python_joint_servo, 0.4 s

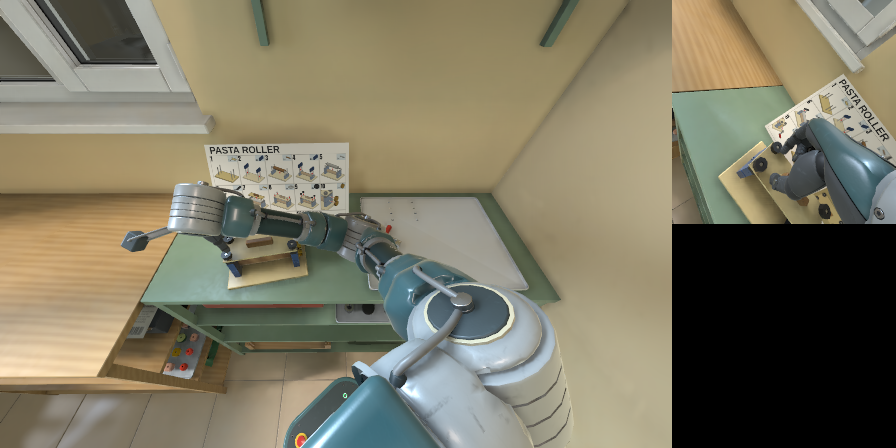R joints 49 23 -48 115 22 -109 58, 537 -34 172, 0 -2 -100, 99 -12 0, 19, tips 15 23 125, 15 71 126, 6 44 75, -10 40 66, -22 39 60. Torso joints 723. Base. Head -39 50. Camera 118 -47 619, 49 -40 -77, -63 -78 0
arm.servo_j([0.859, 0.396, -0.840, 2.002, 0.380, -1.898, 1.017])
arm.gripper.move(0.019)
arm.move_thumb(0.015, 0.023, 0.125)
arm.move_index(0.015, 0.071, 0.126)
arm.move_middle(0.006, 0.044, 0.075)
arm.move_ring(-0.010, 0.040, 0.066)
arm.move_little(-0.022, 0.039, 0.060)
torso.move(0.723)
base.move(0.000, 0.000, 0.000)
head.move(-0.680, 0.874)

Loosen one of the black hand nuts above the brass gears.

arm.servo_j([0.864, 0.384, -0.846, 1.977, 0.376, -1.889, 1.013])
arm.move_index(0.015, 0.070, 0.126)
arm.move_middle(0.006, 0.043, 0.074)
arm.move_little(-0.021, 0.039, 0.060)
base.move(-0.049, -0.043, 0.002)
